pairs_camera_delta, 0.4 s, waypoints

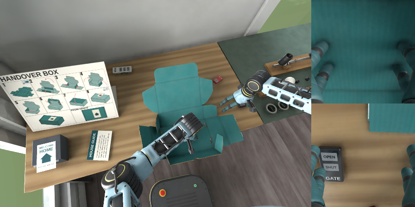R 409 6 872, 0 43 90, -98 19 -9, 112, tips 19 -66 131, 19 67 131, -19 66 131, -19 -66 131. L 125 170 819, -2 42 91, -98 18 -11, 94, tips 19 55 132, 19 -55 131, -19 -54 131, -19 54 132. Base. Camera 1607, 2 -42 -91

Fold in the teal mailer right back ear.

R: position x=-55 y=-34 z=+28 rotation rx=+0.7 ry=+0.7 rz=-0.3 thumb thumb_x=+0 thumb_y=+0 thumb_z=+0 index index_x=+0 index_y=+0 index_z=-1 middle middle_x=+0 middle_y=+0 middle_z=+0 ring ring_x=+0 ring_y=+0 ring_z=+0 | L: position x=-3 y=+6 z=+11 rotation rx=-0.1 ry=+0.2 rz=-0.1 grip=-47 thumb thumb_x=+0 thumb_y=-20 thumb_z=+1 index index_x=+0 index_y=+30 index_z=+0 middle middle_x=+0 middle_y=+30 middle_z=+0 ring ring_x=+0 ring_y=-31 ring_z=+0 | base forward=+0 left=+0 turn_left=+0.0
